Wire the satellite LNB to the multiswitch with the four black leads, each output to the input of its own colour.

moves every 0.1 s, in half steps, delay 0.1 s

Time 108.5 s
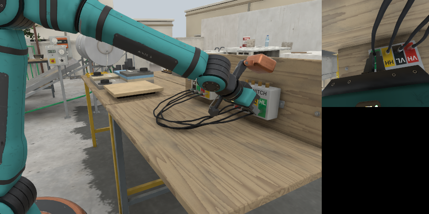C517 R577561420571562534457500590006

R493496499
R493496499
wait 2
R496496500500500500516
R498496501
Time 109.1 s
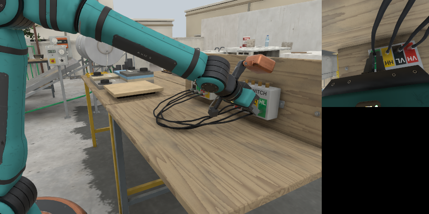C517 R577561420571561534457500590006

R497494499
R495490498
R485478492
R473460488499500503500
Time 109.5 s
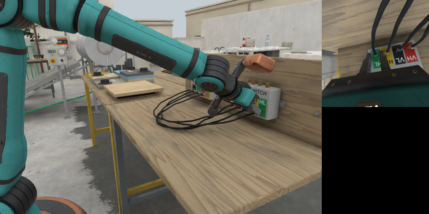C517 R576560420571561534457500590022

R455438481497500504500
R440422473497500506540
R428414469496500509540
R422414465493500513529
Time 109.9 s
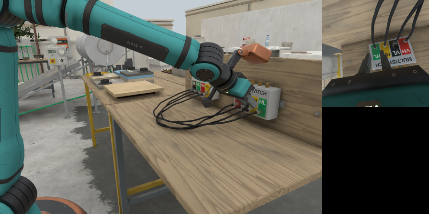C517 R568549416569564533456500590048

R421420463492500515500
R424426464492500518500
R435438469492500515500
R452454478495500512500
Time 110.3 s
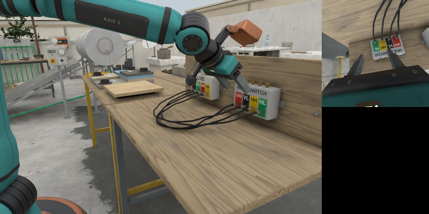C517 R554535410563571530456500590066

R471474488497500506500
hold
hold
hold
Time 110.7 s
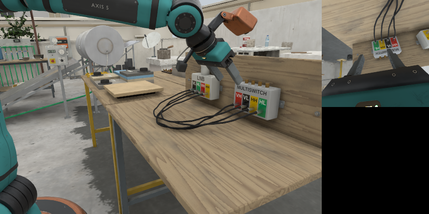C517 R550531408560574529456500590066

hold
hold
hold
hold
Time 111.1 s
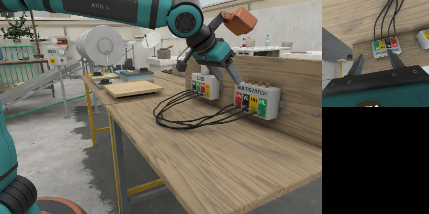C517 R550531408560574529456500590066

hold
hold
hold
hold
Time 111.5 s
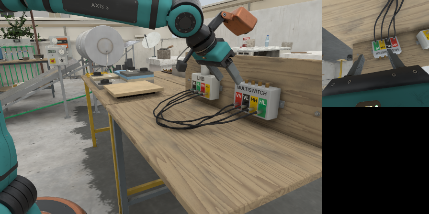C517 R550531408560574529456500590066

done
